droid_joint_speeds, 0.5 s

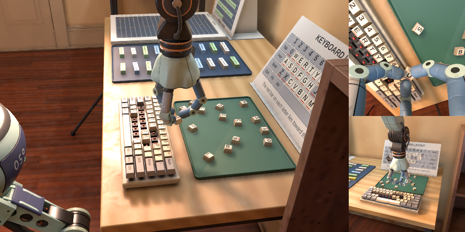R joints 4 17 120 1 33 50, 389 -26 70, 1 0 -100, 58 -82 0, 14, tips 0 -14 131, 15 7 133, -14 6 133. Torso joints 211. Base. Camera 325 -637 480, 8 83 -55, 100 -9 1

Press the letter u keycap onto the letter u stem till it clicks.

[-0.09, 0.00, 0.28, -0.06, -0.28, 1.08, 1.00, 0.000, 0.000, 0.000, 0.000, 0.000, 0.000, 0.000, 0.000, 0.000, 0.000, 0.000, 0.000, 0.000]
